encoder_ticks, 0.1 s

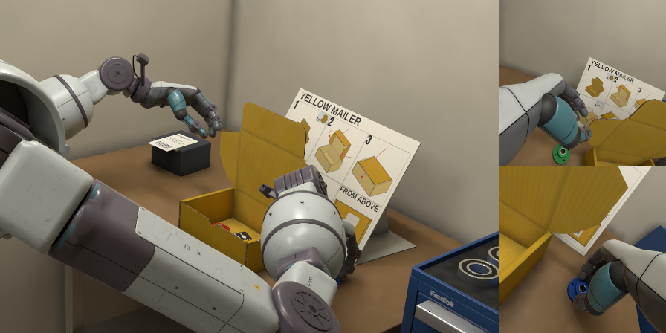R joints 74 34 -59 92 28 -71 52, 830 -127 27, 1 0 -100, 100 -2 1, 34, tips 21 34 153, 31 87 154, 5 90 155. L joints 52 37 -7 90 68 -57 38, 852 311 199, 20 -80 -57, -97 -24 -1, 22, tips 21 -37 153, 30 -79 154, 6 -79 154. Torso joints 472. Base. Camera -324 -1127 873, 63 68 -38, 75 -65 7
2887,2430,1372,3093,2371,1235,2644,34,21,34,153,31,87,154,5,90,155,2643,2465,1967,3072,2826,1398,2475,22,21,-37,153,30,-79,154,6,-79,154,472,0,0,2048

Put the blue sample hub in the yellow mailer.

2887,2430,1372,3094,2369,1234,2644,20,24,62,144,30,71,150,6,80,152,2644,2465,1967,3071,2826,1398,2474,22,22,-36,153,30,-79,154,6,-79,154,472,0,0,2048
